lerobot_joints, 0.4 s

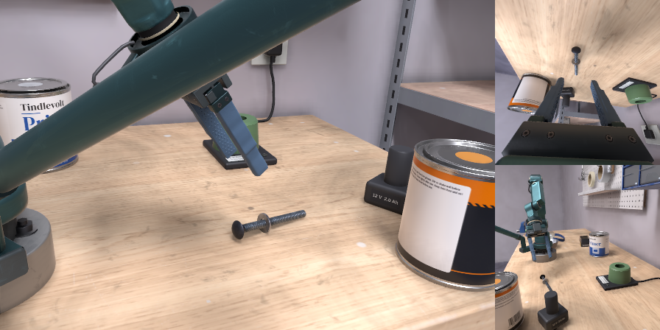R joints 34 -2 137 30 14 -39, 229 -165 108, 52 -21 -83, 38 92 0, 53. Camera -159 -422 275, 79 50 -36, 55 -83 4
{"j1.pos": 34.3, "j2.pos": -2.5, "j3.pos": 136.7, "j4.pos": 29.9, "j5.pos": 13.9, "j6.pos": -39.0, "grip.pos": 66}

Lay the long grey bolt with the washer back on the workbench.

{"done": true}
